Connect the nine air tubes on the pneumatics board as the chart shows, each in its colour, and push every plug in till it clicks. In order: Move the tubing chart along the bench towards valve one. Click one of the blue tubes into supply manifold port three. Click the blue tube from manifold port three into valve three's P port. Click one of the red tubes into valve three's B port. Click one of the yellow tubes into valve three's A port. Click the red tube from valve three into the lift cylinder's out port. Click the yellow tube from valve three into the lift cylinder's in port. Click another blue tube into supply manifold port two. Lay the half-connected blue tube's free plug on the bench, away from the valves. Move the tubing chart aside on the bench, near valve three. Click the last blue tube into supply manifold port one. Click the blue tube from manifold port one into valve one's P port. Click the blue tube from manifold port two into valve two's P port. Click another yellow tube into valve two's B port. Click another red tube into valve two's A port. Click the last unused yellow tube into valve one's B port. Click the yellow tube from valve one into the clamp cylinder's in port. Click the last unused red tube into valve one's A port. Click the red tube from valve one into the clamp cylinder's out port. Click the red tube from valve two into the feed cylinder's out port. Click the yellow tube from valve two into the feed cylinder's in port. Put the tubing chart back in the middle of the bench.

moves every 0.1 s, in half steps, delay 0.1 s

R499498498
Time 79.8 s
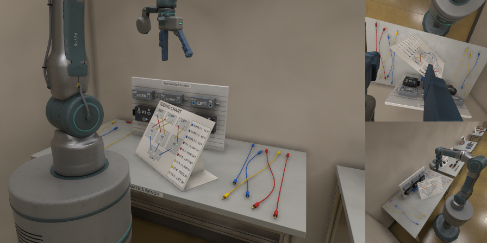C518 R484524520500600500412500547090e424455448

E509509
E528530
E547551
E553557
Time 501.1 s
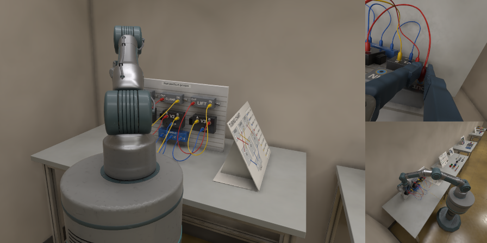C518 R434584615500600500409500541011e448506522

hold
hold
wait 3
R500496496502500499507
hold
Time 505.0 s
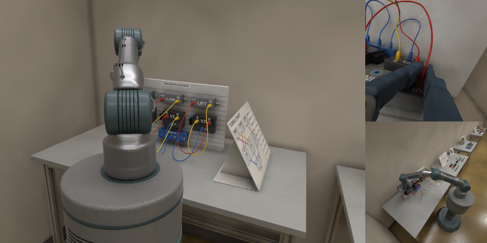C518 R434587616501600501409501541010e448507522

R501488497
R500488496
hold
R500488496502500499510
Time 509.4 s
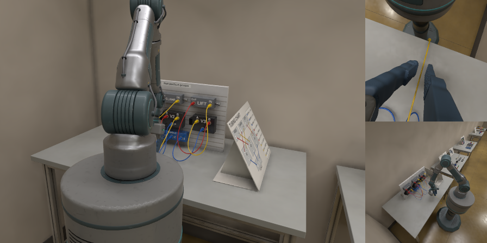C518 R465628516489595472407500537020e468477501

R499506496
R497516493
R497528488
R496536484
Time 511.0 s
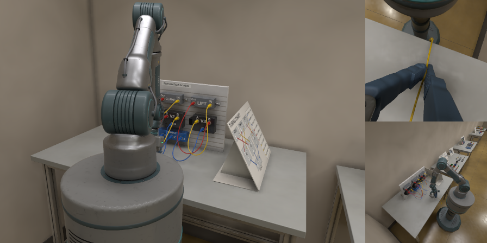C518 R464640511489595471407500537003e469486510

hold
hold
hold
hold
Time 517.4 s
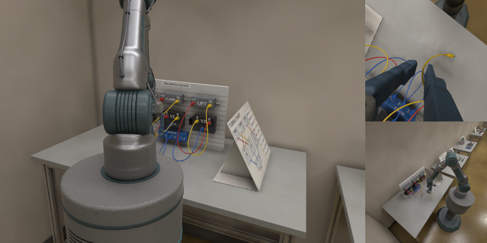C518 R471610537518598494402518506023e461468490

R481472493501466512500
R480486493498454518500
R481496487497450520500
R480506485497448520500
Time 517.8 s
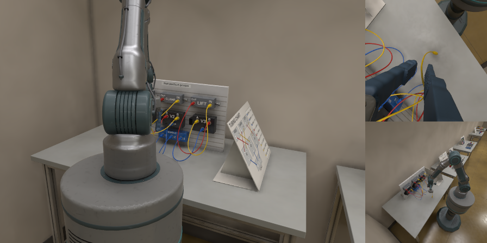C518 R466605535508600497403507475023e462463483

R481514485495448519500
R485520484491448520500
R487522485490448520500
R489526484488448519500
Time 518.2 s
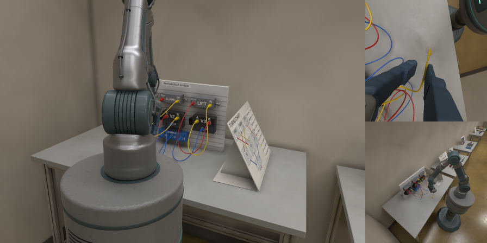C518 R463610532495600492421491439023e464466487

R489530484487448517497
R492534485486450517500
R495538485486452515497
R498540487487456512500
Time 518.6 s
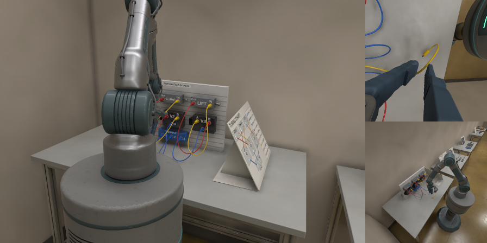C518 R461616530489597480447477418020e465471494

R499540487487464510500
R498538486493478503500
R498534486498490501500
R498520490
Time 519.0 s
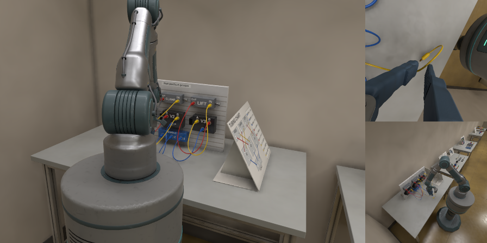C518 R460626527489595469469468411020e465481505

R501504496500500500500
R501498497
hold
hold
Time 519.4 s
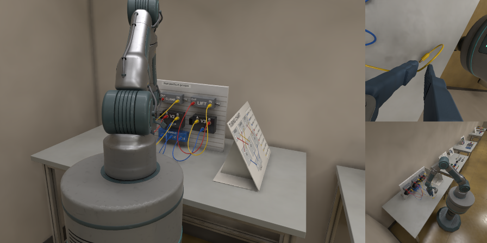C518 R460627527489595469469467411020e465481505

hold
R499490498
R499480498
R501470496500502500500
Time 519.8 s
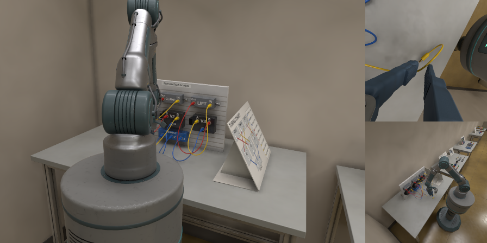C518 R460626527489595469469468411020e465480504

R502464493500508500500
R503470490500518500500
R503480486500526500500
R505490481500530500500
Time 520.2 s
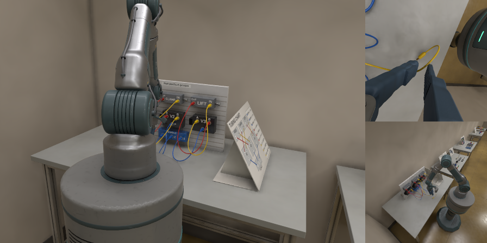C518 R460620525486595471458468415020e467475499

R504494480501534502500
R504496479500536500500
R506496479500536500500
R505496481500534500500
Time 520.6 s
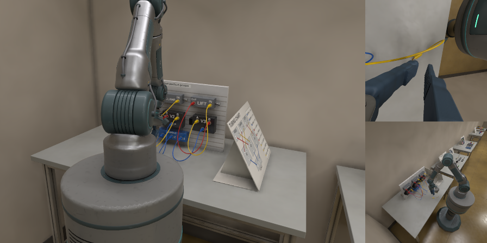C518 R461620522480595475440468427020e469474497

R504496483500530500500
R503496486500522500500
R502496491500514500500
R501496496500508500500
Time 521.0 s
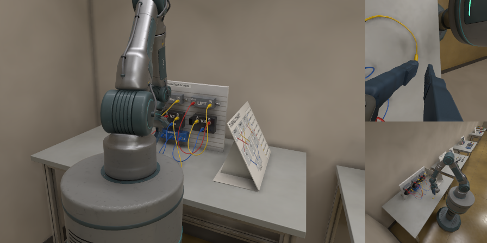C518 R462619519475595480426468441020e472471494

hold
hold
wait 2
R504516498502494501500
R509536502502486501500
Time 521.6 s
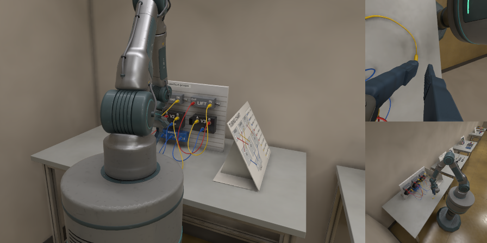C518 R462619519475595480425468442020e473472495

R511552506500484500500
R512556508500482500500
R510548504500484500500
R507534501500488500500
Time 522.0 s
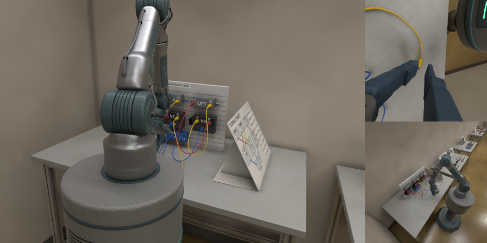C518 R464631520477594477434467433020e474482505

R504516499
hold
R501498499503500500500
R500498497
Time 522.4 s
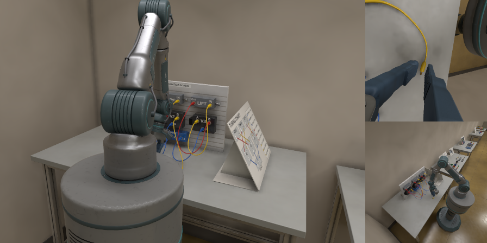C518 R465634521477594476436467431020e475484507

hold
hold
R499508496
R495518491
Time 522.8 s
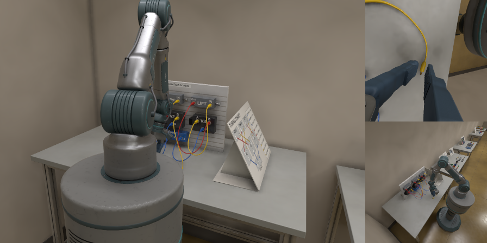C518 R465635521477595476436467430020e475484507

R492528488499500499500
R491532487
R489530488
R492522488
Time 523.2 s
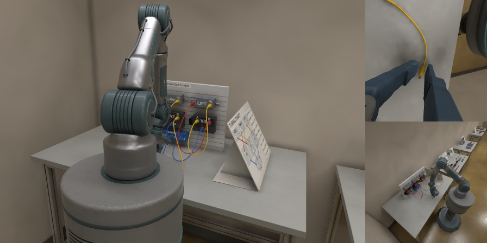C518 R463641519478594476436467431020e474489512

R495514491
R497510494500502500500
R499506496
R501504499
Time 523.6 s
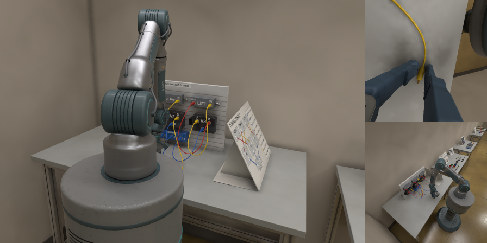C518 R462645517478594476435467431020e473492513

R501504499
R501504499
R500506497500500500503
R500506497500500500490
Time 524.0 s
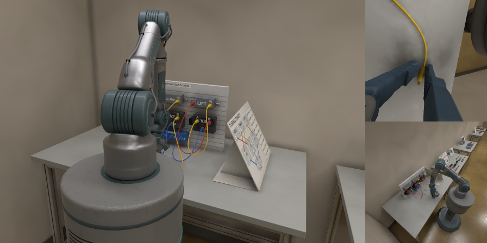C518 R462646518478595476435468431018e473492514

hold
hold
hold
hold
